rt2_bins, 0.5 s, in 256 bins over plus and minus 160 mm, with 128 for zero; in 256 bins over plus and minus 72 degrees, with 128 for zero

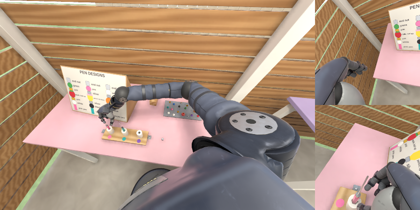R 507 28 102, -20 26 -95, 77 64 1, 15, tips 15 25 125, 15 68 126, 7 44 72, -10 41 65, -22 40 58. L 445 354 442, 0 0 -100, -100 0 0, 96, tips 15 12 123, 21 -106 124, 4 -106 125, -13 -107 122, -28 -104 102. Base. Head -34 52. Camera 113 -42 625, 51 -35 -79, -56 -83 0

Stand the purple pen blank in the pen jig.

0 125 67 187 128 128 115 214 128 128 128 128 128 128 127 128 129 128 128 129 128 128 129 128 128 128 128 128 128 0 128 128 128 128 128 128 128 128 128 128 128 128 128 128 128 128 128 128 128 128
